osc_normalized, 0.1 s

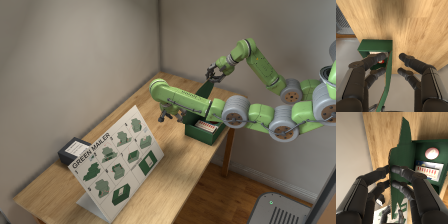R 613 -67 290, 61 -1 -79, -79 1 -61, 0, tips 18 -7 146, 18 5 145, -18 5 145, -18 -7 147. L 661 197 202, -1 -50 -87, 100 -1 0, 26, tips 19 21 147, 18 -21 147, -18 -21 147, -18 21 147. Base. Camera 143 1067 1042, 42 -65 -63, -84 -54 -1

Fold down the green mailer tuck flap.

[-0.036, -0.007, -0.040, -0.011, -0.149, -0.002, 1.00, 0.000, 0.000, 0.000, 0.000, 0.000, 0.000, 0.000, 0.000, 0.000, 0.000, 0.000, 0.000, 0.000, 0.000, 0.000, 0.000, 0.000, 0.000, 0.58, 0.000, 0.000, 0.000, 0.000, 0.000, 0.000, 0.000, 0.000, 0.000, 0.000, 0.000, 0.000, 0.000, 0.000, 0.000]
